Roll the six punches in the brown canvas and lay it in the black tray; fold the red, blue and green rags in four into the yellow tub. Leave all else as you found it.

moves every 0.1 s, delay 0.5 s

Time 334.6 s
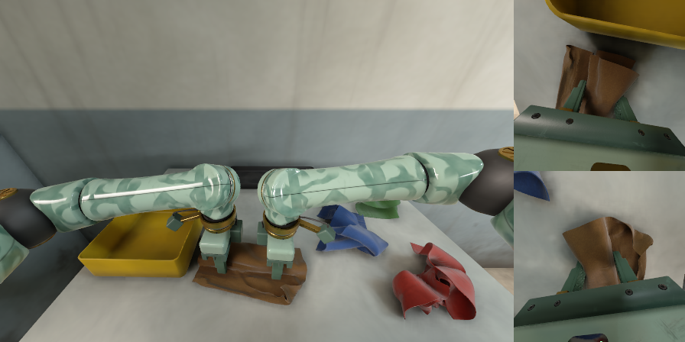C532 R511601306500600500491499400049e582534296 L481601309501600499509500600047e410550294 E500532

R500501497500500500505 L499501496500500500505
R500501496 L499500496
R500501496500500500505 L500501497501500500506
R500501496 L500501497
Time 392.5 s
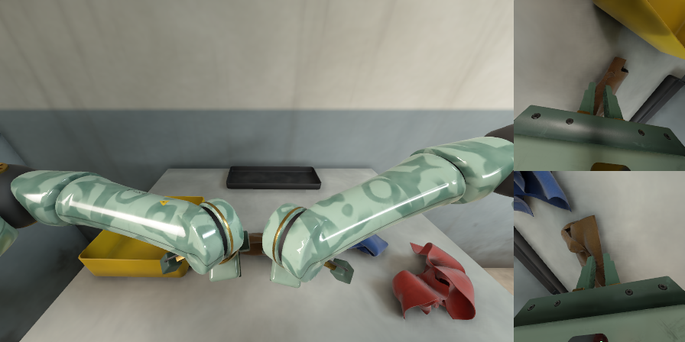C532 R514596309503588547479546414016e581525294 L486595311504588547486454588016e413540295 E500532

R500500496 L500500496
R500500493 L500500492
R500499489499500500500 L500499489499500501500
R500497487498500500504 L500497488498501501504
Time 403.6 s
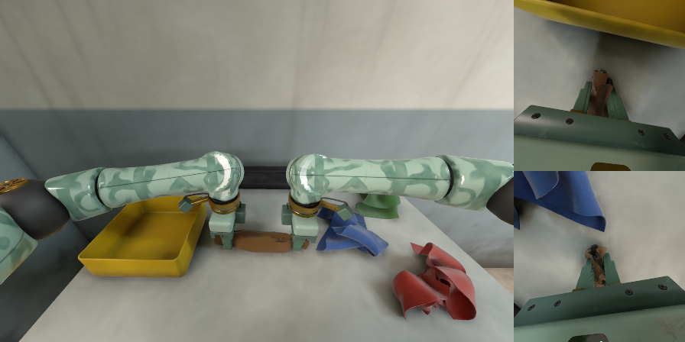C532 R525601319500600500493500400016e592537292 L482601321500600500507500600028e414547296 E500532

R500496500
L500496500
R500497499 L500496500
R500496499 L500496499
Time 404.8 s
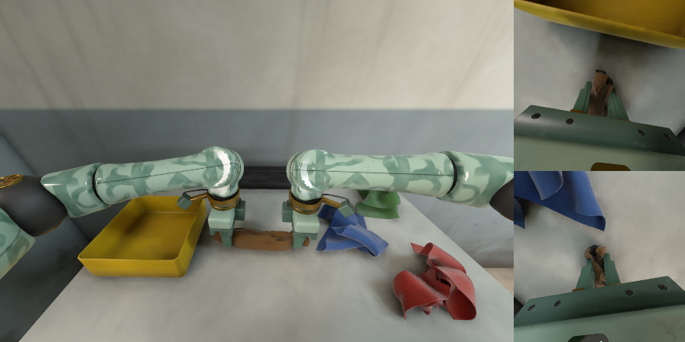C532 R525599319500600500493500400016e592535292 L482598321500600500507500600028e414545295 E500532

L500497499
R500497499 L500497499
R500498499
hold
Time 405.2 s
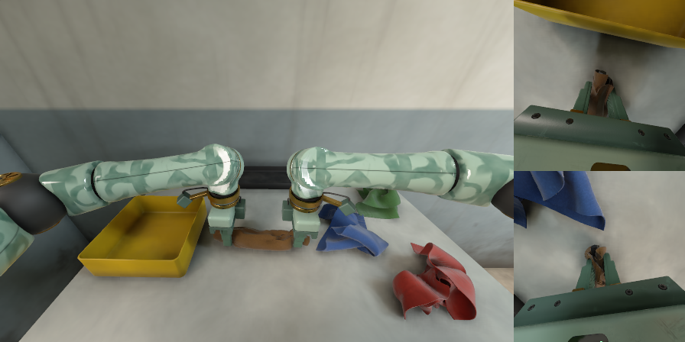C532 R525598319500600500493500400016e592535292 L482597321500600500507500600028e414544296 E500532

hold
hold
hold
hold
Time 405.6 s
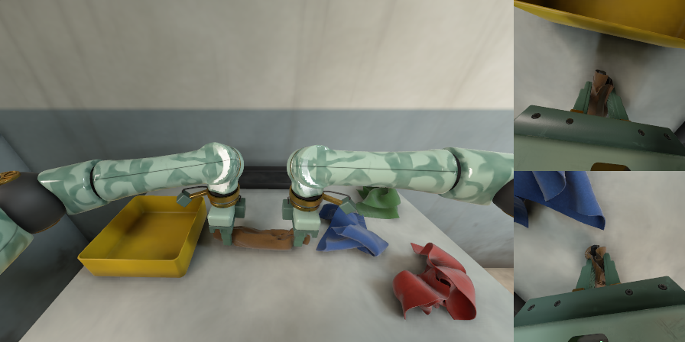C532 R525597319500600500493500400016e592534292 L482596321500600500507500600028e414543296 E500532

hold
hold
hold
hold
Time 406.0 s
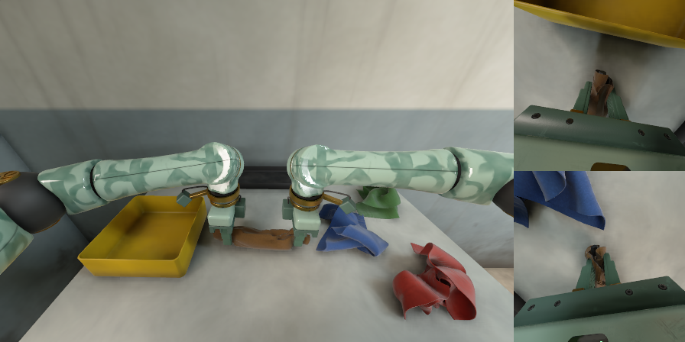C532 R525597319500600500493500400016e592534292 L482596321500600500507500600028e414543295 E500532

R500497500 L500496500
R500495500 L500494500
R500492500 L500492500
R500489501 L500490500
R500486502 L500487501
R499486502 L500486502
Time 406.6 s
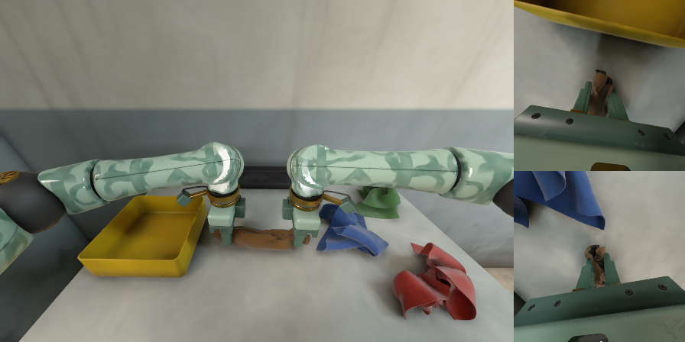C532 R525597319500600500493500400016e592534292 L482596321500600500507500600028e414543295 E500532

R499487504 L500487503
R500487506501499501500 L500488505501500500500
R500489508 L500489507
R500490510501499500500 L500489508501499500500
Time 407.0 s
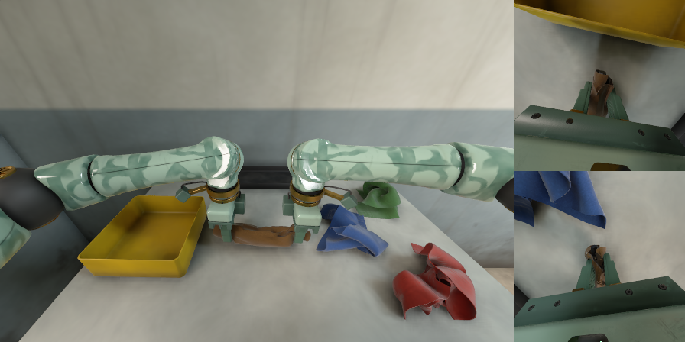C532 R525593320500600500493500400016e592533292 L482593322500600500507500600028e414542295 E500532

R500491511502499500500 L500490509502499500500
R500491511502499500500 L500491510
R500492510 L500492509
R500493508501500500500 L500492507501499499500
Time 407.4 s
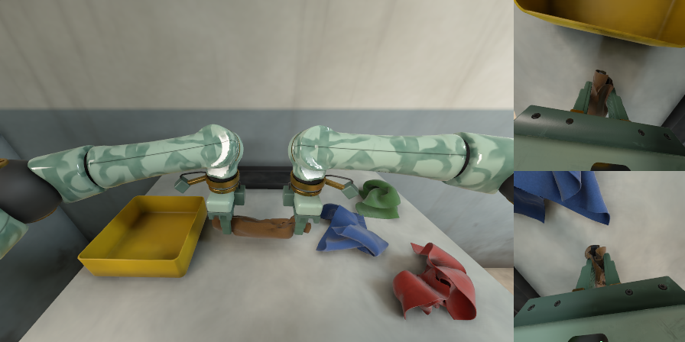C532 R525588322499600501494501400016e592530291 L482588324500600501506499600028e415538295 E500532

R500494506 L500494505
R500495504501499500500 L500495503501500500500
hold
hold
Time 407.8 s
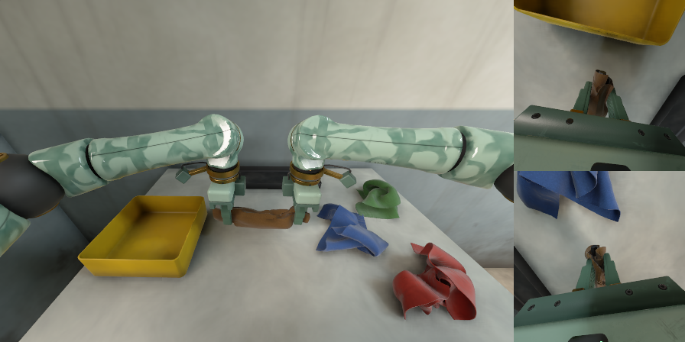C532 R525585327500600502495502400016e590529292 L482585328500600502505498600028e417536296 E500532

hold
hold
hold
hold
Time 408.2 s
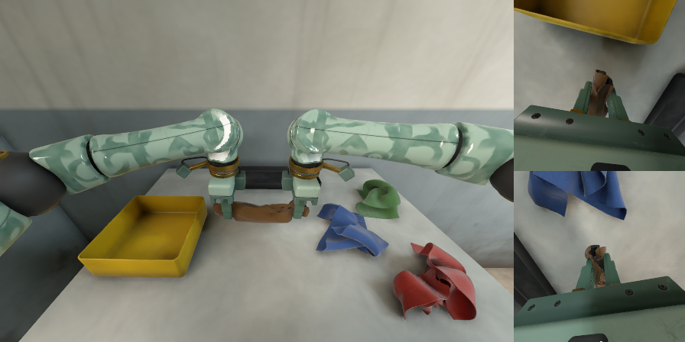C532 R525584330500600503496503400016e589528292 L482583331500600503504497600028e418536296 E500532

hold
B501499500
B502499500
B504498500
B505497500
B506496501
B507496501
B508495500
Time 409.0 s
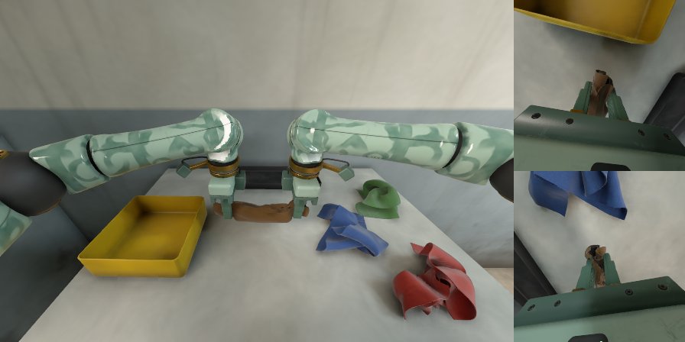C532 R525584330500600503496503400016e589528292 L482583331500600503504497600028e418535296 E500532

B508495500
B509495500
B509495500
B509495501
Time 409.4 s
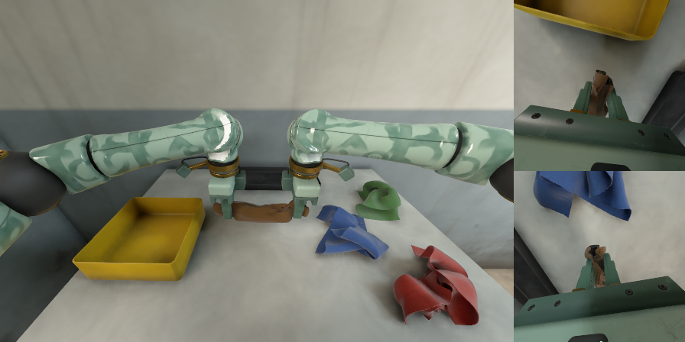C532 R525584330500600503496503400016e589528292 L482583331500600503504497600028e418535296 E500532

B509495501
B508495500
B507496500
L500498499 B506496501
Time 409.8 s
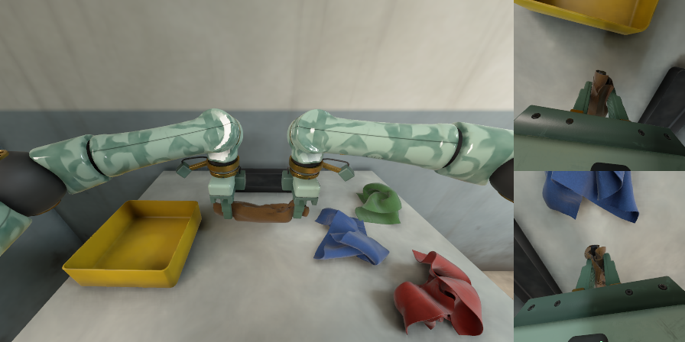C532 R525584330500600503496503400016e589528292 L482583331500600503504497600028e418535296 E500532

B505497501
B504498500
B503498500
hold
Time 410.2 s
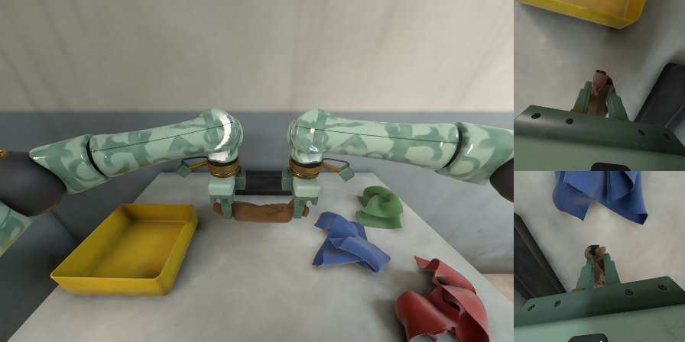C532 R525584330500600503496503400016e589528292 L482583331500600503504497600028e418535296 E500532

B501499500
B503499500
B505497500
B506496500
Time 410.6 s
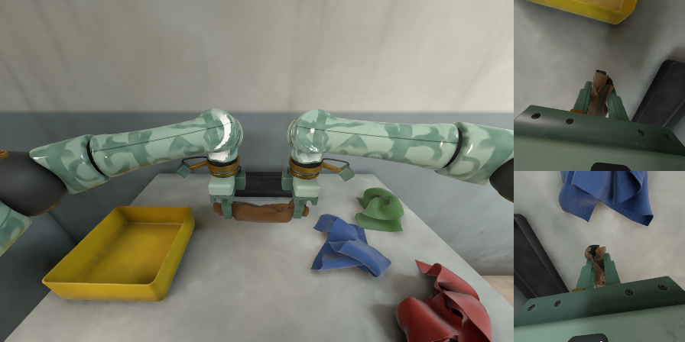C532 R525584330500600503496503400016e589528292 L482583331500600503504497600028e418535296 E500532

B507496500
B508496500
B507496501
B505497501
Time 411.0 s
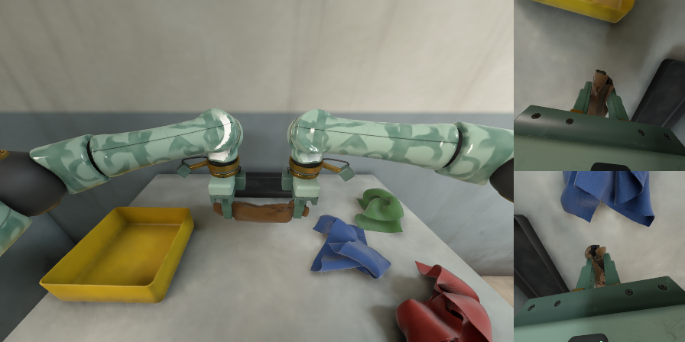C532 R525584330500600503496503400016e589528292 L482583331500600504504496600028e418536296 E500532

hold
hold
hold
hold
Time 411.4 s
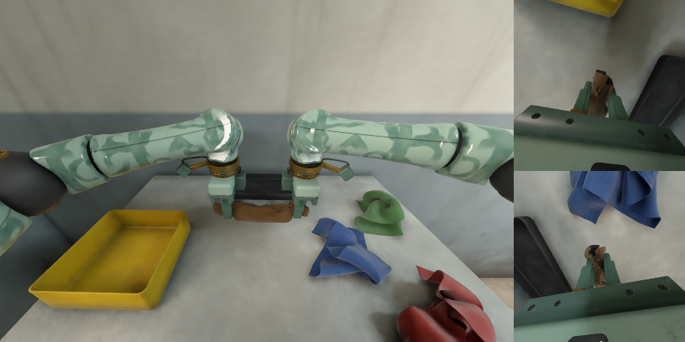C532 R525584330500600503496503400016e589528292 L482583331500600503504497600028e418536296 E500532

hold
hold
hold
hold
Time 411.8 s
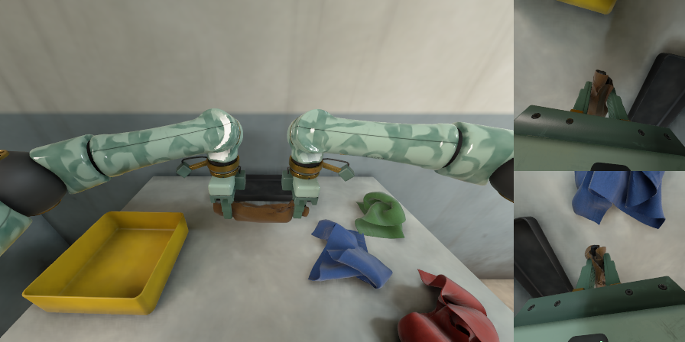C532 R525584330500600503496503400016e589528292 L482583331500600503504497600028e418535296 E500532

R500498501 L500498501
R500498504501500500500 L500498504501500500500
R500499509502500500500 L500498508502500500500
R501499513503500500500 L500499512503500500500
R501498516504499501500 L500499516504500500500
R500498518504499501500 L501498517504500500500
R500498518504500500500 L501498517504499500500
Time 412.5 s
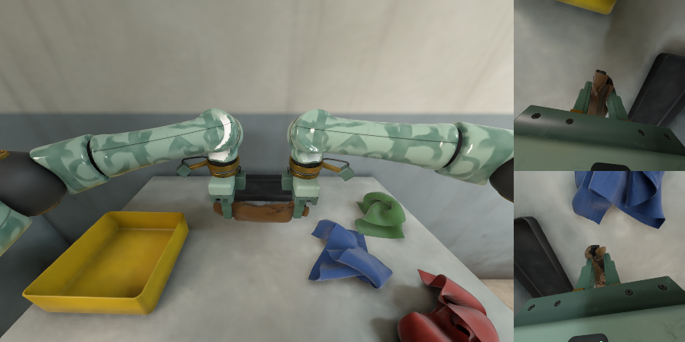C532 R525584330500600503496503400016e588528292 L482583331500600503504497600028e418535296 E500532

R501498519505500500500 L500498518504499499500
R501498518505499500500 L500498518504500499500
R501498518504499500500 L501498518505500500500
R500498518504500500500 L501498517505500500500
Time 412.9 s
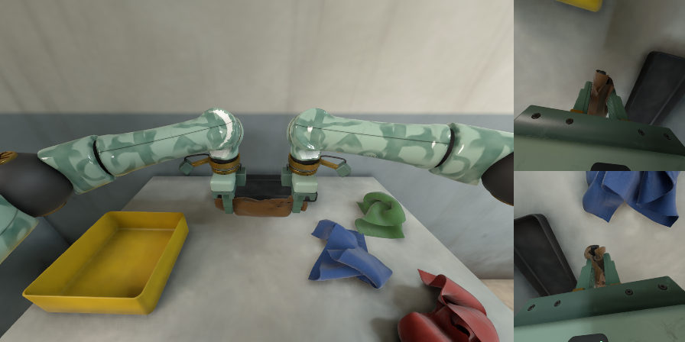C532 R526584336500600507496507400016e587529293 L482583336500600507504493600028e420536297 E500532

R500498518504500500500 L500498517504500500500
R500498516504500500500 L500498515503500500500
R500498514504500500500 L500498513503500500500
R500498510 L500498509503500500500
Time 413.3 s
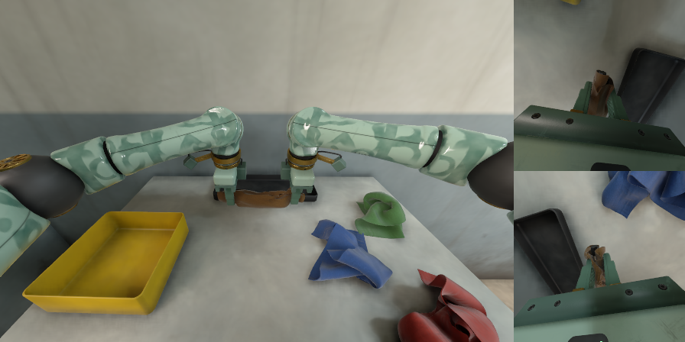C532 R526584344500599513497513401016e585531294 L482583345500599512503488599028e422538297 E500532

R500498506502500501500 L500498505
L501498502
R501498500
L500498499
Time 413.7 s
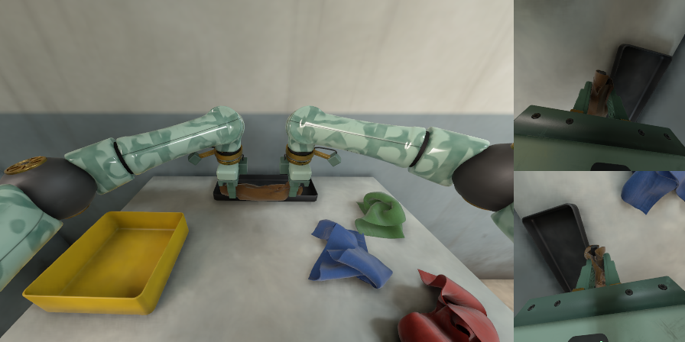C532 R526584352500598518497518402016e582533295 L483583352500598518503482598028e426539298 E500532

hold
hold
hold
hold
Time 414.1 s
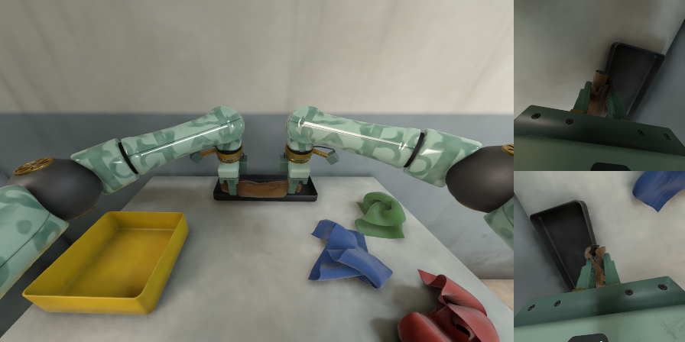C532 R526584355500598520498520402016e580533296 L483583355500598520503480598028e427540298 E500532

L500497498
hold
hold
L500498499
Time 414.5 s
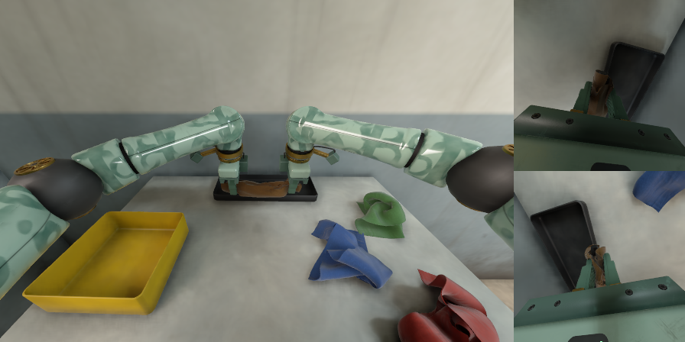C532 R526584355500598520497520402016e581533296 L483583356500598520503480598028e428540298 E500532

R500498499500500500500
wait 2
R500499501501500500500 L500498500501500500500
R500499503 L501499503
R501499505502500500500 L501499506502500499500
R502499508503500500500 L502499508503501499500
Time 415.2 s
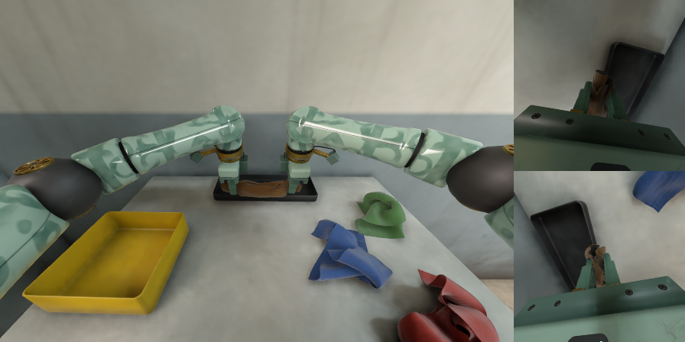C532 R526583355500598520498520402016e580533296 L483583355500598520503480598028e427539298 E500532

R502499510503500500500 L502499510503501500500
R502500511503500500500 L502500511503500500500
R502500512504500500500 L503500512504500500500
R502500513504500500500 L502499512504500500500
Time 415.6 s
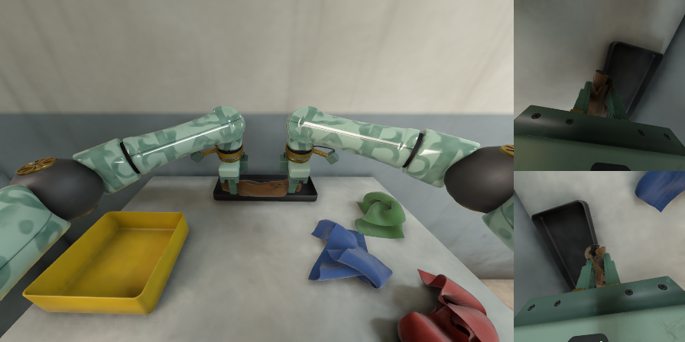C532 R526584357500598521498521402016e580534296 L483583357500598521503479598028e428540299 E500532

R503499512504501501500 L502499512504501500500
R503499512504501501500 L503499512504501500500
R503499512504500500500 L503499512504500500500
R502499512504500500500 L502499512504500500500
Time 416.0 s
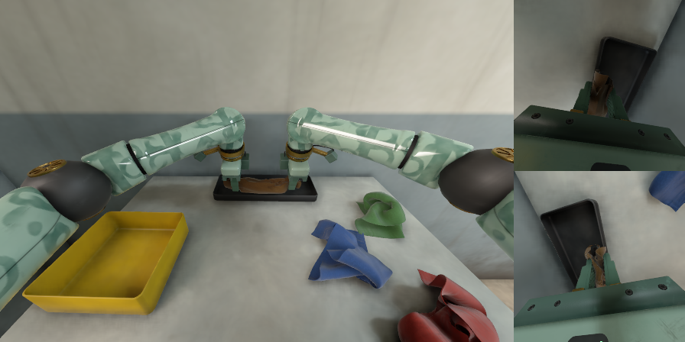C532 R527584361500597525498525403016e579535296 L484584362500597525503475597028e430541299 E500532

R502500512504501500500 L502500512504501500500
R502502511504500500500 L502501511503501500500
R502503510504500500500 L502503510503500500500
R501504509504501500500 L501505508504500500500
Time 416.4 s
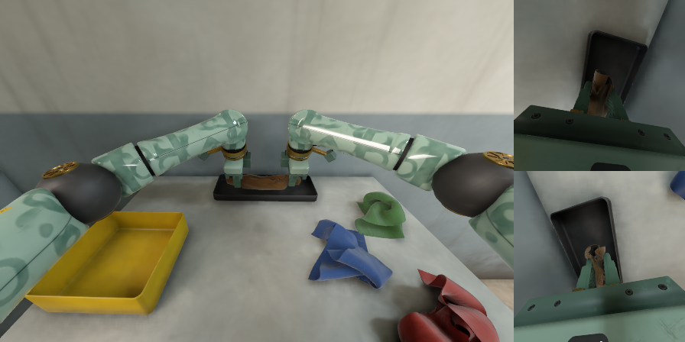C532 R528585367500595530497530405016e578537297 L485584367500595531503469595028e434542299 E500532

R501506508503501500500 L501506507
R501508507503500500500 L501507507503501500500
R501509506503500501500 L501508506503501500500
R500509504503500501500 L501509504503500500500
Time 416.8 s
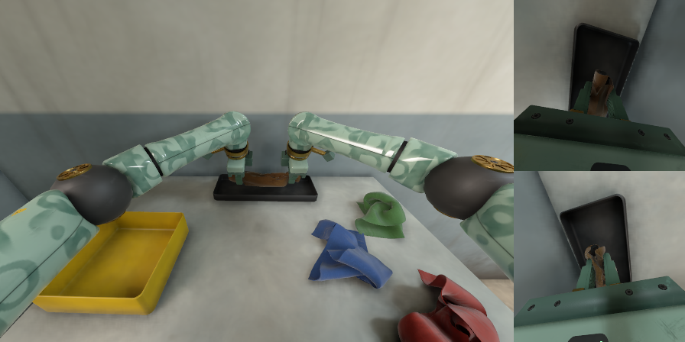C532 R529586372500594535497535406016e576538298 L486585373500594535504465594028e438543299 E500532

R500509502503500500500 L500510502503500500500
R500509500503500500500 L500510501
R500508499 L500509500502501499500
R500508499502500500500 L500507499
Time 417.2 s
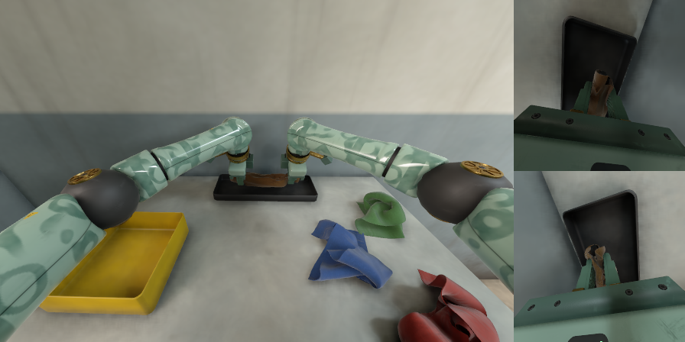C532 R530590376501592539497539408016e575541298 L486589377500592539504461592028e440545299 E500532

R500506499 L500505498501500500500
R500503499 L500503498
R500501499
L500500499
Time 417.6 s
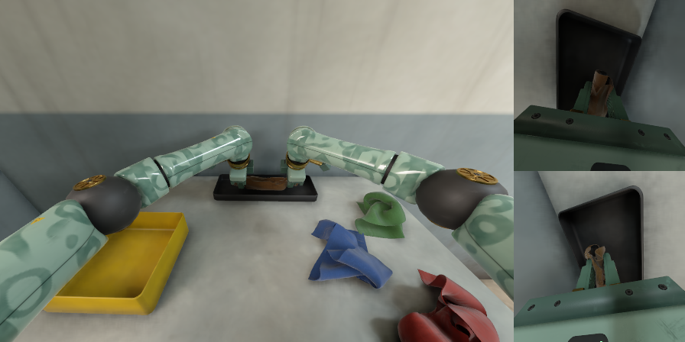C532 R530595377500591542497542409016e575544298 L486594378500591542504458591028e440548299 E500532

hold
hold
hold
hold
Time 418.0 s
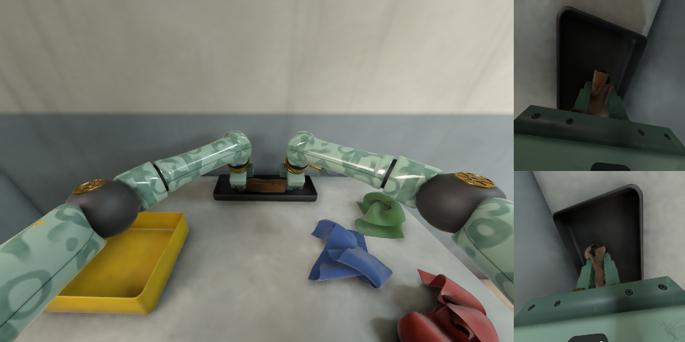C532 R530597378500590544497543410016e576546298 L486596378501590543504457590028e438550299 E500532

R500499500500500500508 L500499499501500500507
R500500500500500500510 L500500499501500500510
R500501499500500500503
R500500499 L500498500500500501490
R500499499500501500497 L500498500500500501490
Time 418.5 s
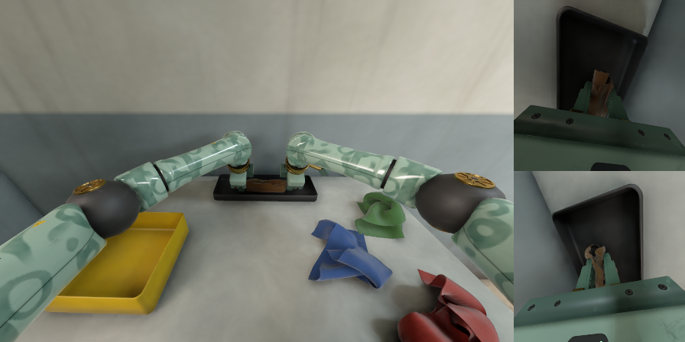C532 R530597378500590543497543410016e576546298 L486596378501590543504457590028e439550299 E500532

R500499499501501500490 L500499500500500500500
hold
R501500500500499500509
hold
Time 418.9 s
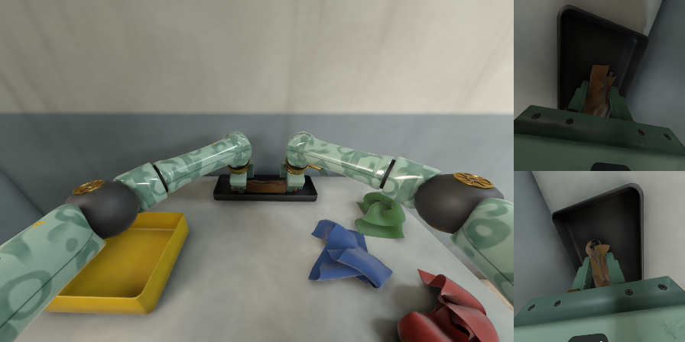C532 R530598378500590543497543410021e576546298 L487597378501590544504456590038e438550299 E500532

L500499499500500500503
hold
R499499499500501500506 L500499499500500500503
L500499500
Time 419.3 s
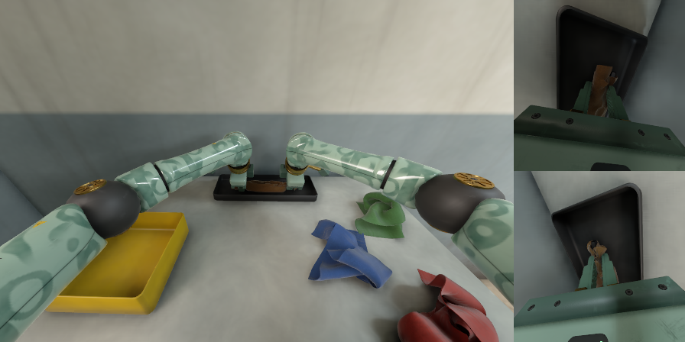C532 R530598378501590544496544410011e576546298 L487596378501590544504456590028e439550300 E500532

R500499500500500500506 L500499500500500500504
R501498501 L500498500
R500498501500500500507 L500498501500500500505
hold
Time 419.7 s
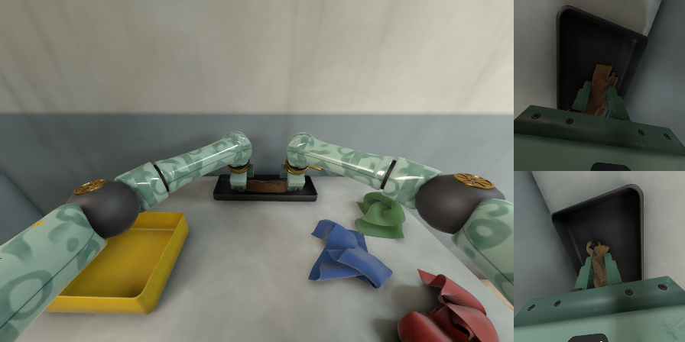C532 R530598378500590544497544410020e576546298 L487596378501590544504456590031e439550299 E500532

R500499500500500500507 L500499500500500500505
R500498501 L500499500
R500499501500500500506 L500498501500500500504
R500498501 L500497500
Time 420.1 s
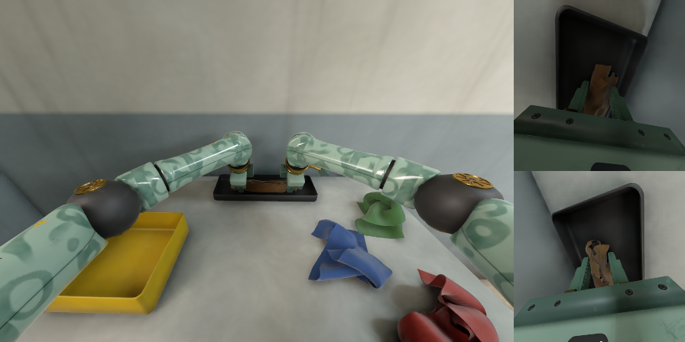C532 R530598378500590543496543410032e576546298 L486596379501590544504456590038e439550299 E500532

R500497500 L500496499
R500494498 L500493498
R500490495 L500491496
R500489494e505491499 L500490495
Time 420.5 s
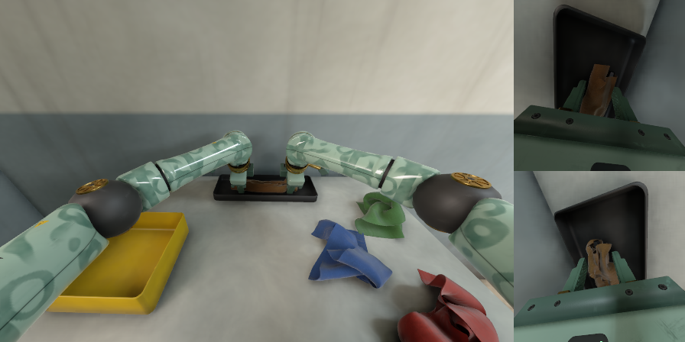C532 R530597379501590543496543410046e575546298 L487596379501590543504457590048e440550300 E500532

R500490495500500500503e505491498 L500490495501500500503
R500490495 L500490495
R500490495 L500490495
R500490495 L500489495
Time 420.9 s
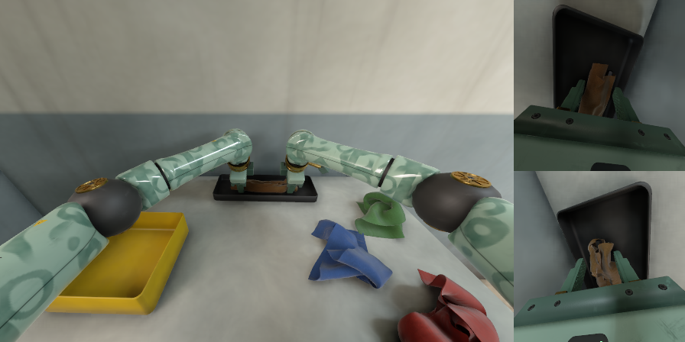C532 R530596378501590543496543410052e575545298 L487595379501590543504457590052e440549299 E500532

R500490495 L501490495
R500489495 L500490495
R500489495 L500490495
R500490495 L500490495
